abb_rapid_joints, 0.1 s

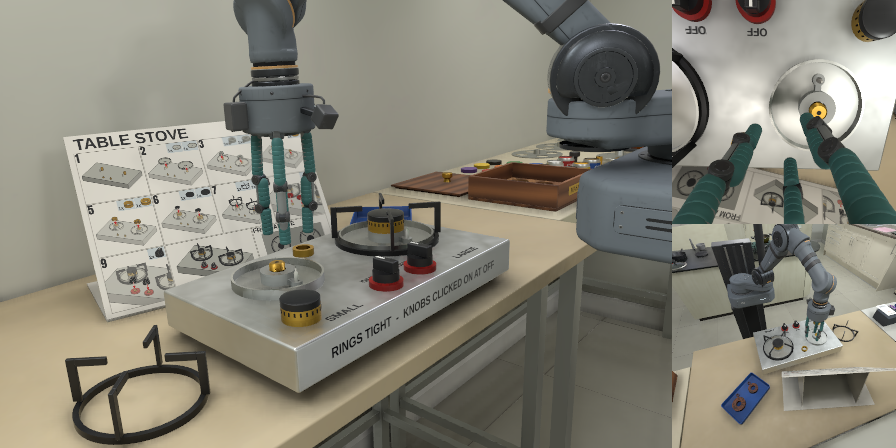R joints -54 28 34 94 -16 61 -35, 507 301 134, 0 0 -100, -70 72 0, 52. Torso joints 800. Camera -94 811 356, 68 -69 -27, -72 -69 -5
MoveAbsJ [-54.3,28.4,34.3,93.7,-16.2,60.9,-35.0], vmax, fine, tool0;
g_MoveTo 51.9;
Set_torso [800.2];

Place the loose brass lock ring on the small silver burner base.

MoveAbsJ [-47.6,25.2,34.5,95.5,-15.5,58.6,-59.1], vmax, fine, tool0;
